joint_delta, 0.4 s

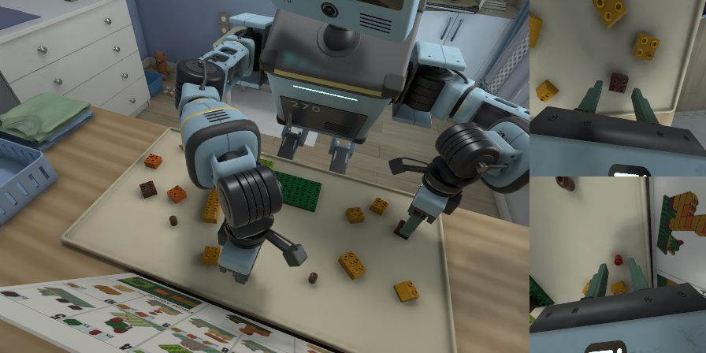R joints 136 2 -97 48 -79 91 -44, 658 -37 50, 0 -1 -100, 100 0 0, 36. L joints 128 61 -79 126 98 -99 -43, 432 265 50, 0 -1 -100, -95 32 0, 52. Torso joints 240. Base. Camera 888 47 552, -67 -18 -72, -32 94 6

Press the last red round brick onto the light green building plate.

R488500498497497491497494
